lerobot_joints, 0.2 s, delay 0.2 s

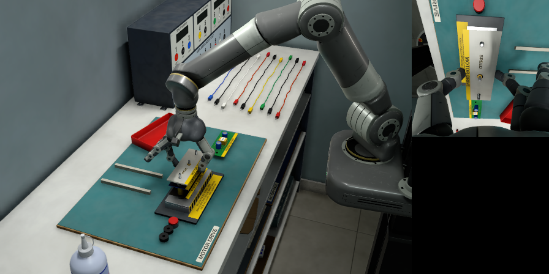R joints -36 28 -28 104 0 61 -11, 575 121 134, 0 0 -100, 100 -10 0, 62, tips 0 -44 176, 30 121 160, 0 41 178, -30 121 160. Torso joints 859. Base. Camera 207 1214 992, 23 -80 -55, -96 -27 -1
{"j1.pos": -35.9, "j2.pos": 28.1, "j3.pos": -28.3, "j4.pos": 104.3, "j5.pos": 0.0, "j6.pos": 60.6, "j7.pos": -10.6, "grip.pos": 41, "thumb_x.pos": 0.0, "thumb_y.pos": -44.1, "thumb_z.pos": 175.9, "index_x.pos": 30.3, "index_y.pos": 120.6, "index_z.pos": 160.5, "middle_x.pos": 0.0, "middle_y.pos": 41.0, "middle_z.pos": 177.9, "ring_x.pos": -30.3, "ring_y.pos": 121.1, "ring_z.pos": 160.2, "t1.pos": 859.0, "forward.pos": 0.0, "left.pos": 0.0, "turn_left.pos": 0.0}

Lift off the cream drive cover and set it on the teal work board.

{"j1.pos": -36.2, "j2.pos": 27.5, "j3.pos": -28.6, "j4.pos": 104.1, "j5.pos": -0.6, "j6.pos": 61.5, "j7.pos": -10.2, "grip.pos": 31, "thumb_x.pos": 0.0, "thumb_y.pos": -37.3, "thumb_z.pos": 175.1, "index_x.pos": 30.3, "index_y.pos": 108.7, "index_z.pos": 169.8, "middle_x.pos": 0.0, "middle_y.pos": 32.1, "middle_z.pos": 176.4, "ring_x.pos": -30.3, "ring_y.pos": 108.8, "ring_z.pos": 169.6, "t1.pos": 859.0, "forward.pos": 0.0, "left.pos": 0.0, "turn_left.pos": 0.0}
